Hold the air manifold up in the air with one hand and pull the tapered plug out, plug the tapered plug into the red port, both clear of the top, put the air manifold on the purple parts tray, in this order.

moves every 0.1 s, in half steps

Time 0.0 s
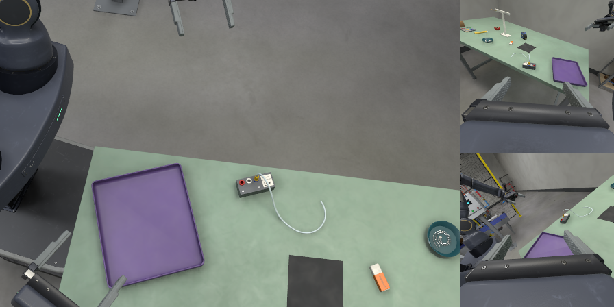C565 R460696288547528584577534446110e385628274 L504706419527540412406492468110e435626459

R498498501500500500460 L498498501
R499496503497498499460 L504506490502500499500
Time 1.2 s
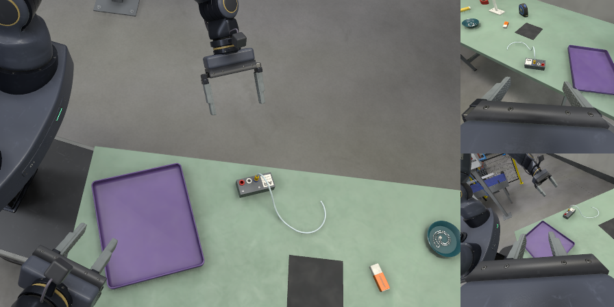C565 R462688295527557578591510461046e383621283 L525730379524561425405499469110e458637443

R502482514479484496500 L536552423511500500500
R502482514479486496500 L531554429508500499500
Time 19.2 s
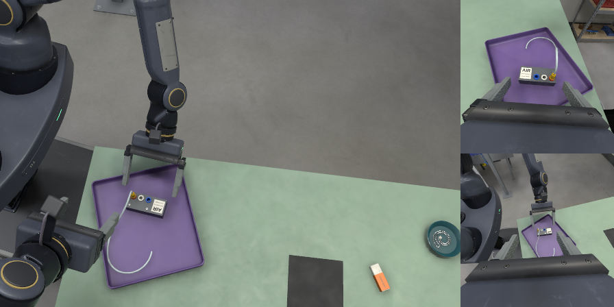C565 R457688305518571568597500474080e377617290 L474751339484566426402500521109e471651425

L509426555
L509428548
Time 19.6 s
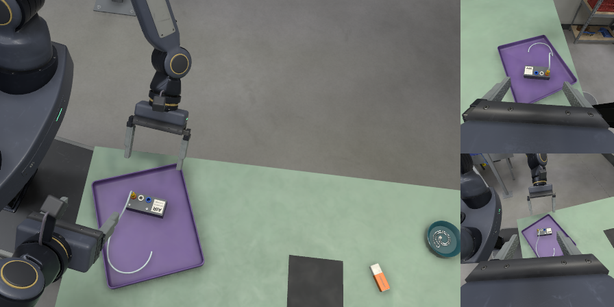C565 R457688305518571568597500474080e377617290 L476736349484566426402500521109e460636431

L502464525
L502474516
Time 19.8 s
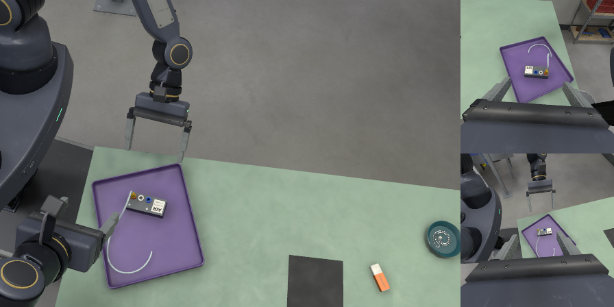C565 R457688305518571568597500474080e378617290 L477733352484566426402500521109e457632432

R498498501 L501488508
hold
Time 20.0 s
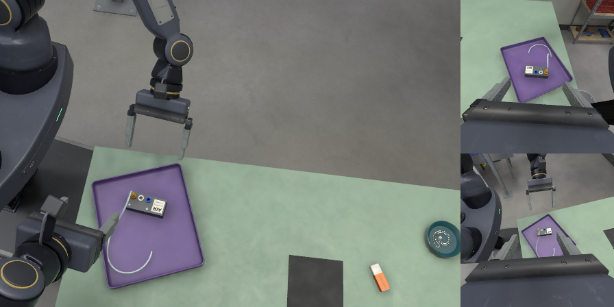C565 R457688305518571568597500474080e378617290 L477732352484566426402500521109e456631433

L498498501
hold
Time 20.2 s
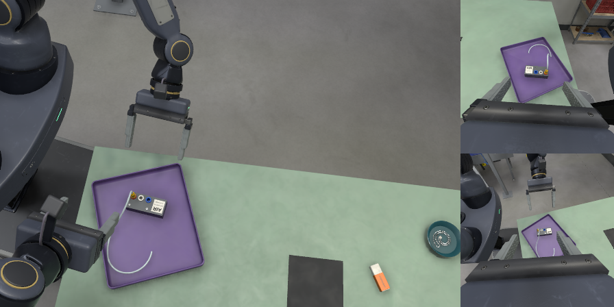C565 R457688305518571568597500474080e377617290 L477732352484566426402500521109e456631433

hold
hold
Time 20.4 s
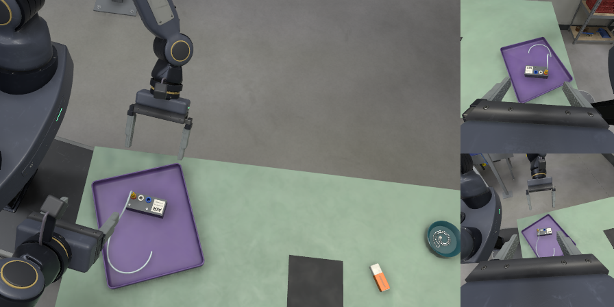C565 R457688305518571568597500474080e377617290 L477732352484566426402500521109e455631433

hold
hold
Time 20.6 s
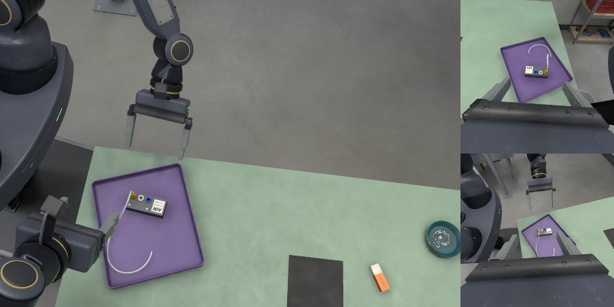C565 R457688305518571568597500474080e377617290 L477732352484566426402500521109e455631433

done
